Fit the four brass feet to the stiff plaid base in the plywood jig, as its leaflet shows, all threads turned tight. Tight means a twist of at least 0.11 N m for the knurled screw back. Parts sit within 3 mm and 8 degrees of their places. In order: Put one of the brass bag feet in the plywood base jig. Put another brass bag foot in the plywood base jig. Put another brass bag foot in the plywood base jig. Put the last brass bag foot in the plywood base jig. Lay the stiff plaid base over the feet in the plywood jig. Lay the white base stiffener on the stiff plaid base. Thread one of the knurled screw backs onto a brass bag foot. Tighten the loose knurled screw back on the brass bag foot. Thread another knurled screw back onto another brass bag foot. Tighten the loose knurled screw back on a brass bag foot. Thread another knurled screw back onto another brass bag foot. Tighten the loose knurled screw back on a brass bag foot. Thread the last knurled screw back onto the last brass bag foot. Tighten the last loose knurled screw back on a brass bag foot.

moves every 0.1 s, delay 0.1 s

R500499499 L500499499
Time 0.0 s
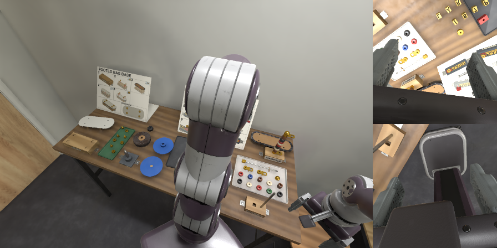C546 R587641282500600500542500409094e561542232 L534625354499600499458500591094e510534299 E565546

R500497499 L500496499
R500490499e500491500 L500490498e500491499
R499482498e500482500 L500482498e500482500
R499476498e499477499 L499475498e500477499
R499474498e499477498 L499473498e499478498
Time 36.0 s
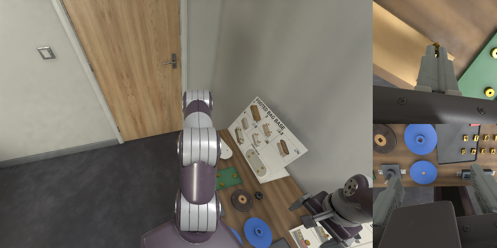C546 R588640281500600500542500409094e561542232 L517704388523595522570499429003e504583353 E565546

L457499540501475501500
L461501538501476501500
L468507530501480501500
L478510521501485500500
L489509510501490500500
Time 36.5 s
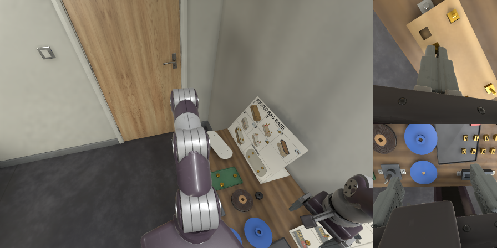C546 R588640281500600500542500409094e561542231 L500707404513595528592499460003e495588360 E565546

L496506502501495501500
L499502500
L500500499
hold
hold
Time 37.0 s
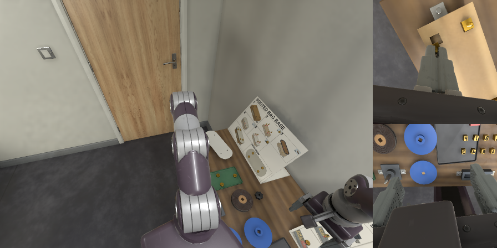C546 R588640281500600500542500409094e561542231 L499709406511595529593500464003e495591360 E565546

L500499499
L500499500
L501499501
L502500503
L502500504
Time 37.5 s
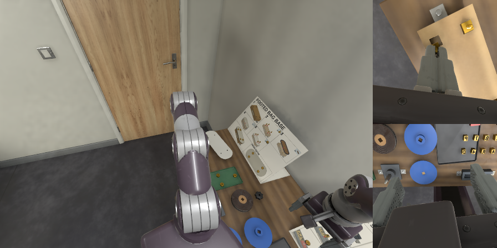C546 R588640281500600500542500409094e561542231 L500710407511595529593500464003e496591361 E565546

L501501503
L500502502
L500502501
L500503499
L500502498
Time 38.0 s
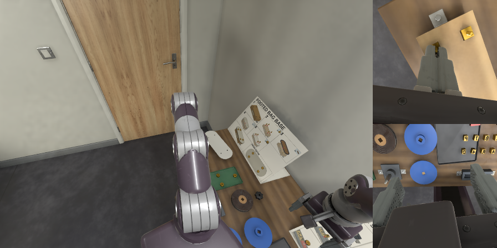C546 R588640281500600500542500409094e561542231 L500711408511595529593500464003e496593362 E565546

L500501498
hold
hold
L500501498500500500515
hold
hold
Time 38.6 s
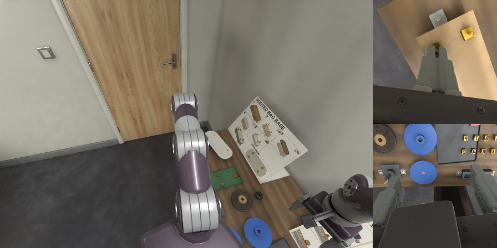C546 R588640281500600500542500409094e561542232 L500712408511595530593500464018e496594362 E565546

hold
hold
hold
L500493498
L500481498
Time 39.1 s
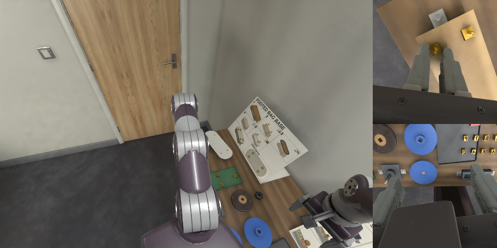C546 R588640281500600500542500409094e561542231 L500711408511595530594500465018e496593362 E565546

L504467494500504500500
L513457483501513500500
L523455469501521499500
L531462458500525499500
L536469452500525499500
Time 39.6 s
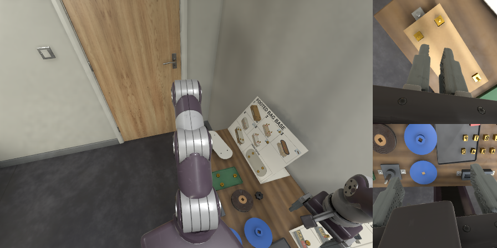C546 R588640281500600500542500409094e561542231 L509691398519594527581501441018e499573353 E565546

L538473450500525498500
L538474450500525498500
L538474450500525498500
Re500501500 L538474450500525498500e517473477
L537474449499525498500
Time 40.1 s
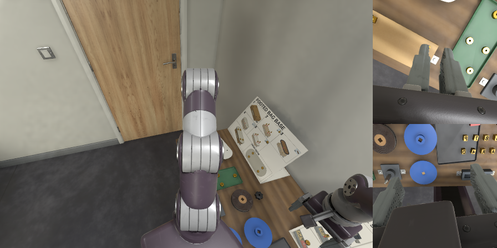C546 R588640281500600500542500409094e561542232 L528676372531593518547502412018e508557338 E565546

L537474449499525498500
L537474450499526498500
L537474450499526497500
L537473450499525497500
Re500499500 L537473450499525497500e509485460
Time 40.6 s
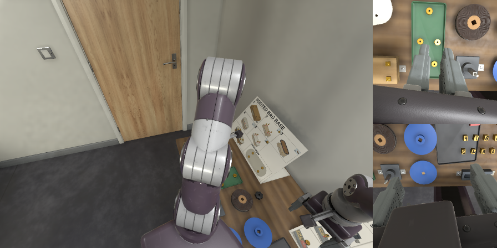C546 R587640282500600500542500409094e561542232 L548662346538592502503501400018e517544321 E565546

L535474452499524498500e505488460
L530477457499521498500e502490467
L521482467498516498500e500493479
L513489480498510498500e500496489
L506495491499505499500e500498496
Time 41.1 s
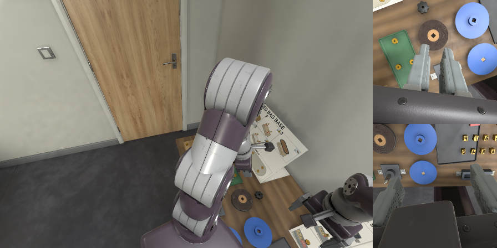C546 R587639282500600500542500409094e561542232 L561651328538592489471500404018e518539306 E565546

L502498497e500499500
Le499500501
hold
B500498500
B501490500
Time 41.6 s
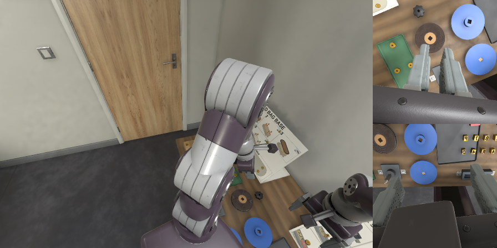C546 R587639282500600500542500409094e561542232 L562651327539591488470500405018e518539305 E565546

B503477500
B505463500
B506453500
B506445500
B507440500
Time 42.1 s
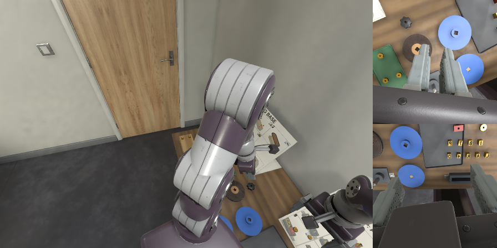C546 R588639281500600500542500409094e561541231 L562651326539591488470500405018e518538304 E565546

B507438500
B507441500
B506447500
B506455500
B504466500
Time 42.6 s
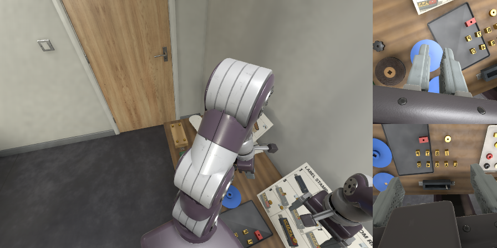C546 R587640282500600501542501409094e560542233 L561651327538592488470500405018e517539307 E565546

B502480500
hold
hold
L497500503
hold
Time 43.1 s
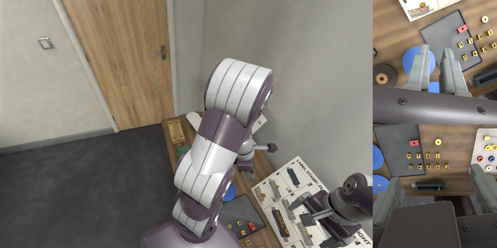C546 R588639282500600500542500409094e562542231 L562651327539591488470500405018e519539305 E565546

hold
hold
hold
hold
hold
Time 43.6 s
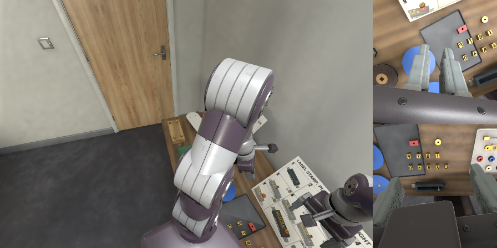C546 R587639282500600500542500409094e561542232 L561651327539591488470500405018e518539306 E565546

E491501
E471502
E441504
E410507
E382509
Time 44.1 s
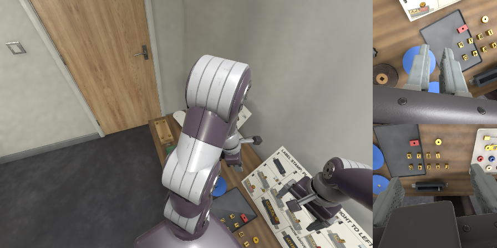C547 R575639299500600500559500420094e560541245 L541651338540591496490500401018e503538308 E553547

E360510
E346511
E340512
E343512
E355511
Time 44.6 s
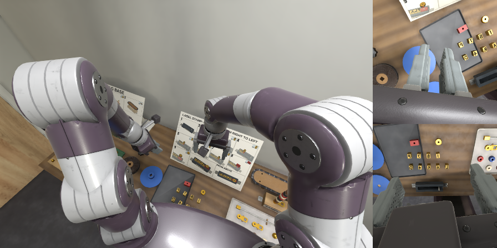C550 R503638335500600500599500487094e531540286 L451650337531591526565500424018e446537289 E507551

E375509
E403507
E436505
hold
hold
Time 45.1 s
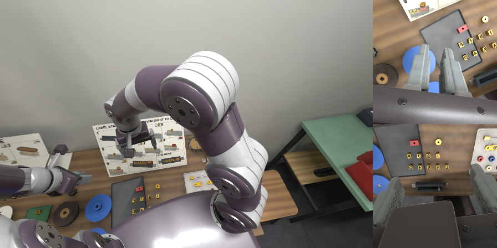C552 R453637325500600500593500537094e501540296 L406649302515591538593500464018e425537257 E478553

hold
hold
hold
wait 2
R513503511499504500500
R525508523497509501500
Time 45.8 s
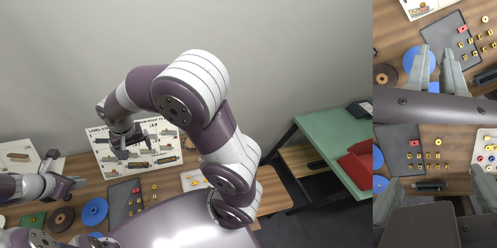C552 R453638326500600499593500536094e501540297 L405649300514591538594500466018e425537256 E477553

R536512535495517502500
R543514542494524502500
R547515545494527502500
R548516545494528502500
R548515544495528502500
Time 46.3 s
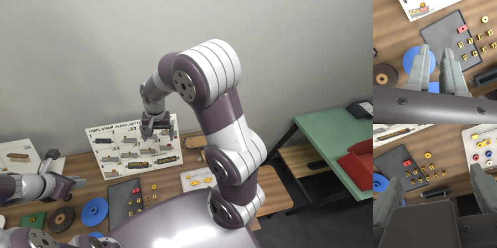C552 R475646348493599489600507494094e508542311 L405649300514591538594500466018e425537256 E477553

R548515543496529502500
R550516541496529502500
R553516538496528503500
R557516532496528503500
R560516527497529502500
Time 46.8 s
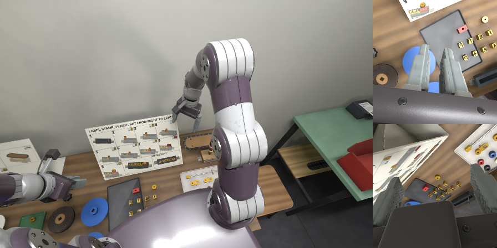C552 R502655369480597486582509444094e522550328 L405649300514591538594500466018e425537256 E477553

R561516524496529502500
R562516522496528501500
R562516522496528501500
R561517521496529500500
R558525519495529499500
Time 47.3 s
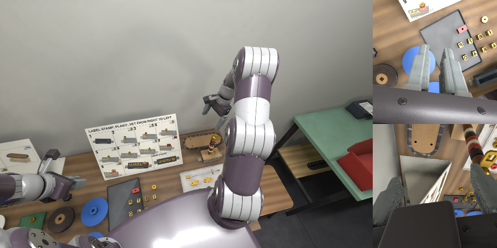C552 R535664381470595491542505409094e542560338 L405649300514591538594500466018e424537256 E477553

R552535517495527498500
R536549512498517498500
R519560507
R507564502501501499500
R502561500
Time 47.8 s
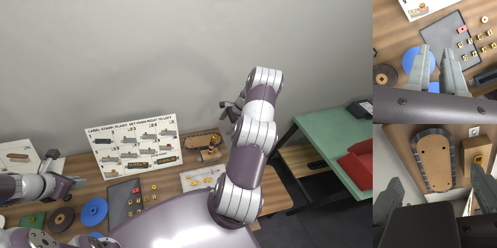C553 R551691387469595494517499402094e554584348 L405649300514591538594500466018e424537256 E477553

R500548499
R500532498
R499516498
R499505499
hold
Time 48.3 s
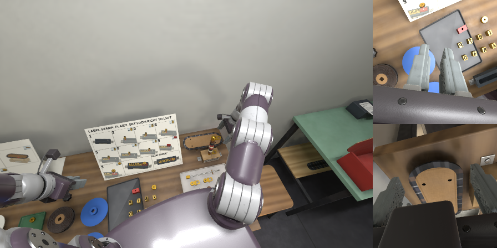C552 R551707386469595495517500401094e555596351 L405649300514591538594500466018e424537256 E477553

hold
hold
hold
R500498498
hold
hold
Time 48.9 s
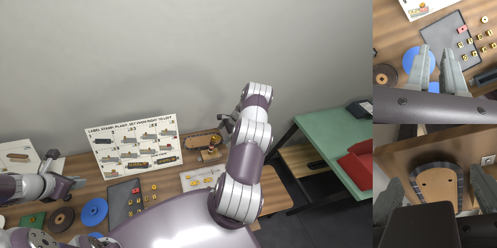C552 R551707386469595495517500401094e555596351 L405649300514591538594500466018e424537256 E477553

hold
R500503499
R500509500
R500516500
R499520500
R496517499
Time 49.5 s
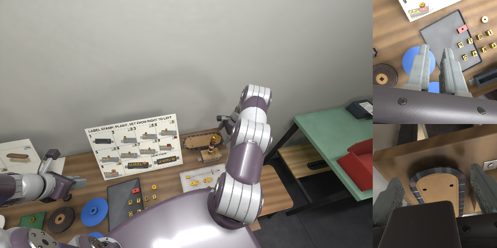C552 R552712387469595495517500401094e555602352 L405649300514591538594500466018e424537256 E477553

R494511498
R492505497
R492501497
R494499498
R497499499
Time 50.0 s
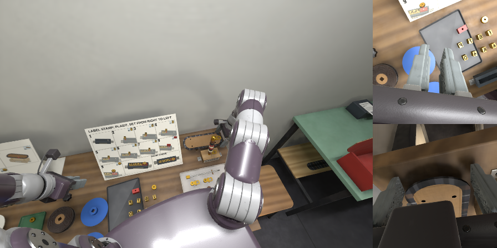C552 R548717386470595495517500401094e553604353 L405649300514591538594500466018e424537256 E477553

hold
R499499499
hold
hold
R500499499500500500460
R500499499500500500460
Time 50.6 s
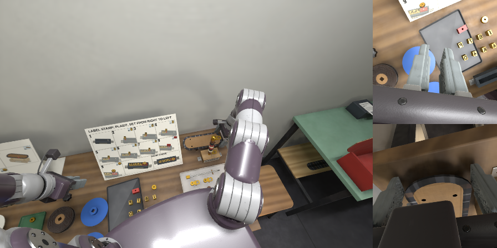C552 R548717386470595495517500401093e553604353 L405649300514591538594500466018e424537256 E477553

R500499499500500500490
R500499499500500500490
R500499499500500500490
hold
R500498499
R500493499
R500487499
R499475498500501500500
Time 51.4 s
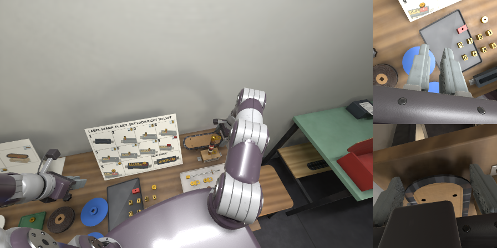C553 R548714386470595495517500401092e553602352 L405649300514592538594500466018e424537256 E477553

R499463499500502500500
R499456499500502500500
R500455499499503500500
R500455499499503501500
R499455499499502501500
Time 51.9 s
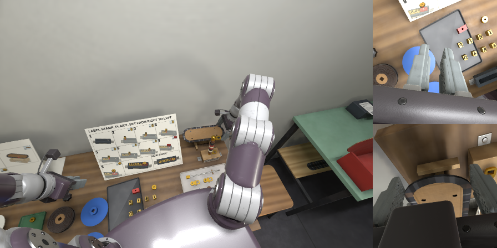C552 R548693386470595497512501401092e552583348 L405649300514592538594500466018e424537256 E477553

R499455499499502500500
R500454498500503500500
R501455494500503501500
R501458487499503501500
R503466476
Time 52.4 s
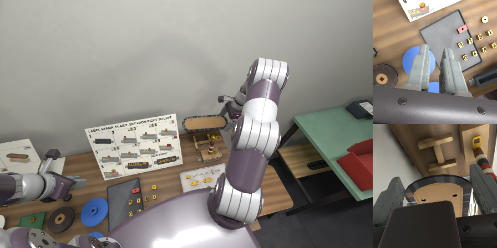C552 R548669384469595499507501400092e550565339 L405649300514592538594500466018e424537256 E477553

R503475466499502500500
R494482463499503500500
R483486465499503500500
R471488474499502501500
R465490483499502501500
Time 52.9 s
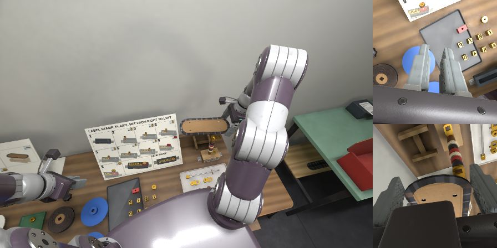C552 R542660368470595500503501400092e545552327 L405649300514592538594500466018e424537256 E477553

R470492490
R480495495500501501500
R490497497500501501500
hold
hold
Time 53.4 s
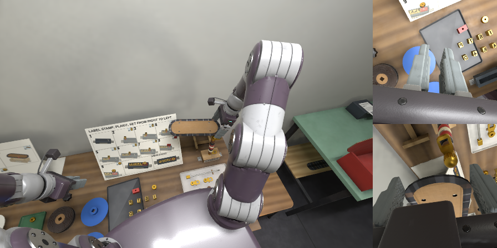C552 R533658365469595500501500400092e540549324 L405649300514591538594500466018e424537256 E477553

hold
hold
B500504502
B500510507
B501518512
B501525517
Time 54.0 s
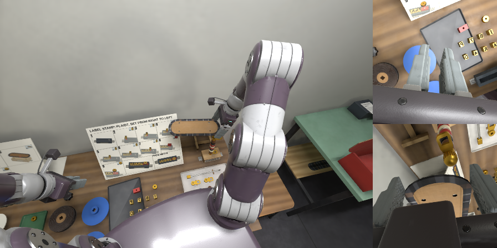C553 R532658365469595500501500400092e537549323 L404649300513592538594500466018e421537255 E477553

B500532521
B500539526
B501545530
B501550534
B500555537
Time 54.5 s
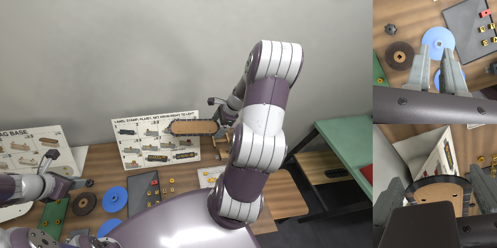C552 R532658365469595500501500400092e536549323 L405649300514592538594500466018e421537254 E477553

B500561540
B500565543
B499567545
B499569547
B500571548
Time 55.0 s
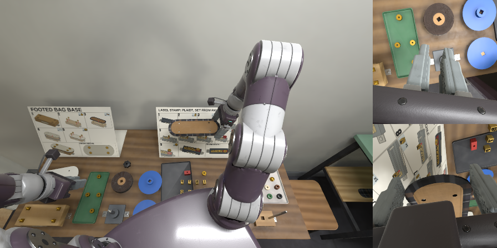C553 R533658365469595500501500400092e536549323 L405649300514591538594500466018e421537253 E477553

B500573548
B499573548
B499571548
B500570547
B500568545
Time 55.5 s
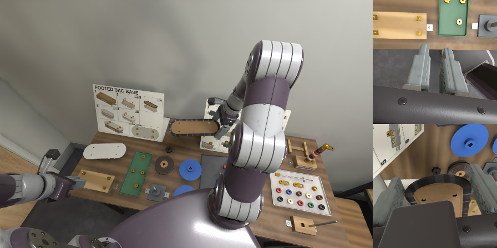C553 R533658365469595500501500400092e536549323 L405649300514591538594500466018e421537253 E477553

B500565543
B500561541
B500557538
B500552535
B500546531
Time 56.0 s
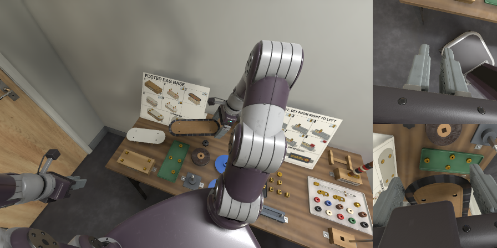C552 R533658365469595500501500400092e538549323 L405649300514591538594500466018e423537254 E477553

B500540527
B500534522
B501527518
B501519513
B500512508
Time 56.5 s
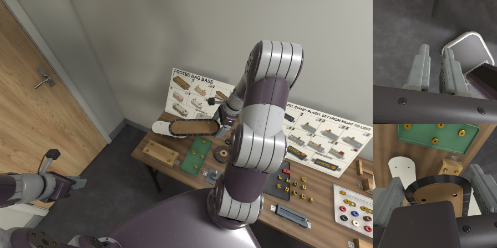C552 R533658366470595500501500400092e541549325 L405649300514591538594500466018e425537256 E477553

hold
hold
hold
hold
hold
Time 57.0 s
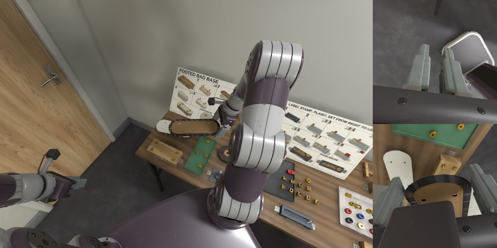C552 R533658365469595500501500400092e540549324 L405649300514591538594500466018e424537256 E477553

hold
hold
hold
hold
R498503500
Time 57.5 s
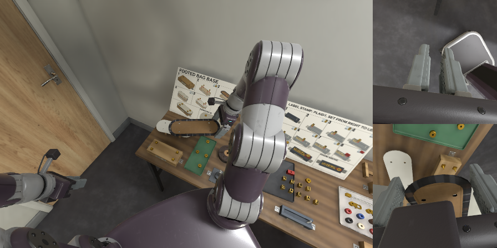C552 R533658365469595500501500400092e540549324 L405649300514591538594500466018e424537256 E477553

R493509501
R486519504500504500500
R480529507500508500500
R476535509501510500500
R474537508501512501500
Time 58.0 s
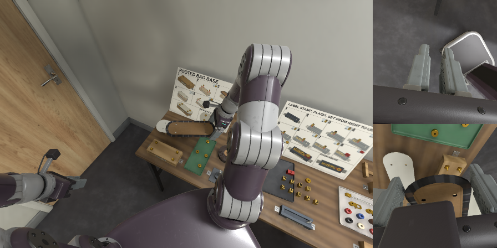C552 R526668368470595501493499400092e537556332 L405649300514591538594500466018e424537256 E477553

R474537508501513501500
R474537508501514501500
R474538508501514500500
R474537508501513500500
R475536508501513501500
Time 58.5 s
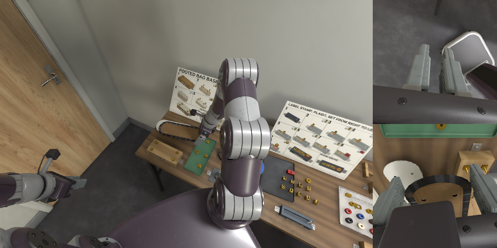C552 R512690373471595509469499405092e527572343 L405649300514591538594500466018e424537256 E477553

R478534507501512501500
R485527505501509501500
R493518502501506500500
R497508500
hold
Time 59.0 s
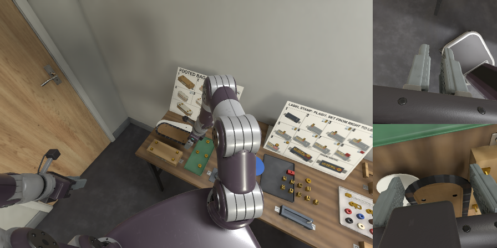C553 R503705376472595514454499411092e522585345 L405649300514591538594500466018e425537256 E477553

hold
hold
R497500494
R493501487500501501500
R489501479
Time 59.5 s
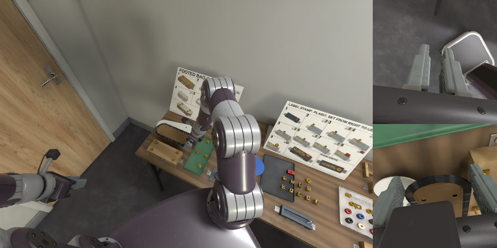C553 R502705374472595514453500412092e521585343 L405649300514592538594500466018e424537256 E477553

R485502472
R483503470
R483503470499500501500
R485503471
R486502474
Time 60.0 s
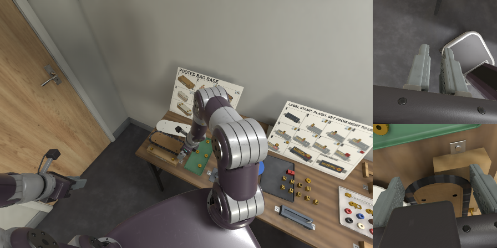C552 R493707359472595514453499412092e515586332 L405649300514591538594500466018e425537256 E477553

R490501480
R494501487
R497500493
hold
hold
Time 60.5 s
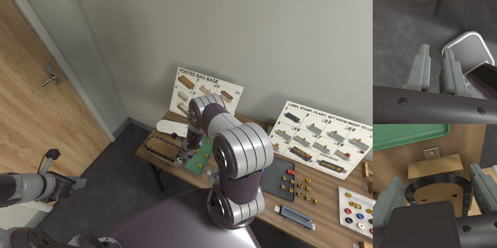C552 R490708353471595514453498412092e512586328 L405649300514591538594500466018e424537256 E477553

hold
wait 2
R500500500
R500502500
R501503499
R501504499501500500500
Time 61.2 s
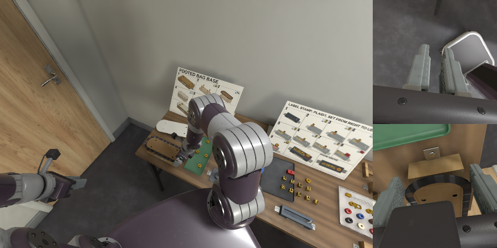C552 R489709353471595514453498412092e512587328 L405649300514591538594500466018e424537256 E477553

R501504499
R501504499
R501504499
R500504499
R500504499
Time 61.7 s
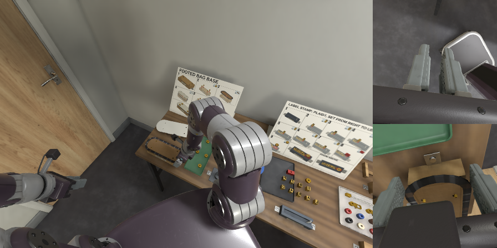C552 R490711353471595514453499412092e512590327 L405649300514591538594500466018e424537256 E477553

R501503500
R501502500
R501501499
hold
hold
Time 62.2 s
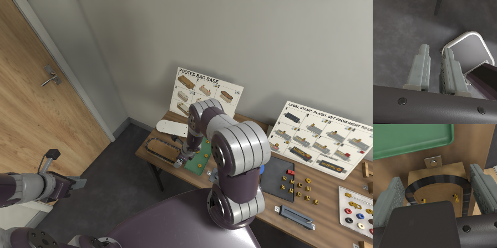C552 R490713353471595515453499412092e512591327 L405649300514591538594500466018e424537256 E477553

hold
R500501499499500500510
hold
R500500499500500500500
hold
